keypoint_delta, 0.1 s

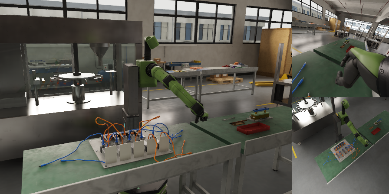R 402 592 1637, -8 90 43, 79 -21 58, 9, tips 17 30 106, 18 64 108, 7 43 75, -10 40 66. Base. Camera 1629, 0 24 97, 100 -1 0

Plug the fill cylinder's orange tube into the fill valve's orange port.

R493504472484500494496505493t500500500i500500500m500500500r500500500 B500500500
